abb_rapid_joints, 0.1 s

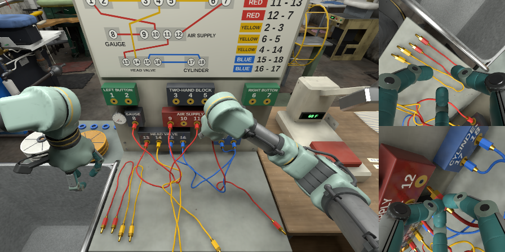R joints 61 19 -56 108 78 -131 -72, 598 -76 1091, 61 0 -79, -79 -1 -61, 2, tips 0 -4 142, 11 3 145, -11 3 145. L joints 94 57 -91 127 129 -120 0, 404 289 1099, 5 13 -99, 34 93 14, 27, tips 0 22 147, 18 -11 146, -18 -10 146. Torso joints 487. Base. Head 0 40. Camera 112 2 1532, 76 0 -65, 0 -100 0
T_ROB_R: MoveAbsJ [60.9,18.8,-55.7,107.9,78.4,-131.0,-72.3], vmax, fine, tool0;
T_ROB_R: g_MoveTo 2.2;
T_ROB_R: Set_thumb [0.0,-4.4,142.4];
T_ROB_R: Set_index [11.1,3.3,145.3];
T_ROB_R: Set_middle [-10.9,3.0,145.2];
T_ROB_L: MoveAbsJ [94.5,57.1,-90.8,126.9,129.0,-119.7,0.0], vmax, fine, tool0;
T_ROB_L: g_MoveTo 27.0;
T_ROB_L: Set_thumb [0.0,22.0,146.9];
T_ROB_L: Set_index [18.2,-11.1,146.3];
T_ROB_L: Set_middle [-18.5,-10.3,146.3];
Set_torso [487.4];
Set_base [0.0,0.0,0.0];
Set_head [0.1,40.3];

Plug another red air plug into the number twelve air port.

T_ROB_R: MoveAbsJ [60.7,17.9,-54.0,104.5,75.5,-127.9,-77.6], vmax, fine, tool0;
T_ROB_R: g_MoveTo 0.0;
T_ROB_R: Set_thumb [0.0,2.0,138.8];
T_ROB_R: Set_index [-7.0,-4.5,133.3];
T_ROB_R: Set_middle [7.0,-4.0,133.4];
T_ROB_L: MoveAbsJ [94.4,57.1,-90.8,126.9,128.9,-119.6,-0.1], vmax, fine, tool0;
T_ROB_L: g_MoveTo 27.2;
T_ROB_L: Set_thumb [0.0,22.7,147.3];
T_ROB_L: Set_index [18.9,-11.0,145.9];
T_ROB_L: Set_middle [-18.5,-10.4,146.3];
Set_base [0.1,0.0,0.0];
